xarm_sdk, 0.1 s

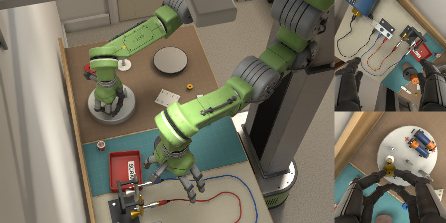R 558 28 67, 0 0 -100, -72 -70 0, 15, tips 18 -16 145, 18 16 145, -18 5 146, -18 -6 146. L 455 414 271, 0 0 -100, 60 -80 0, 126, tips 18 74 147, 18 -74 147, -18 -74 147, -18 74 147. Base. Camera 616 910 1347, -15 -54 -83, -97 26 1
right.set_servo_cartesian([558.5, 28.4, 67.2, 180.0, 0.0, -45.8])
right.set_gripper_position(104)
right.move_thumb(18.3, -15.7, 145.4)
right.move_index(18.4, 15.7, 145.3)
right.move_middle(-18.4, 5.4, 145.8)
right.move_ring(-18.4, -5.8, 145.6)
left.set_servo_cartesian([454.8, 414.3, 271.4, 179.8, 0.2, 36.6])
left.set_gripper_position(850)
left.move_thumb(18.4, 74.0, 146.6)
left.move_index(18.4, -74.1, 146.5)
left.move_middle(-18.4, -74.1, 146.5)
left.move_ring(-18.4, 74.1, 146.5)
base.move(0.0, 0.0, 0.0)

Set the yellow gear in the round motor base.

right.set_servo_cartesian([558.6, 29.3, 62.3, 179.9, 0.0, -46.3])
right.set_gripper_position(6)
right.move_thumb(18.4, -9.9, 143.1)
right.move_index(18.4, 6.9, 142.2)
right.move_middle(-18.4, -6.0, 140.7)
right.move_ring(-18.4, 5.2, 140.6)
left.set_servo_cartesian([454.9, 414.5, 271.2, 179.8, 0.2, 36.6])
base.move(0.1, 0.0, 0.0)
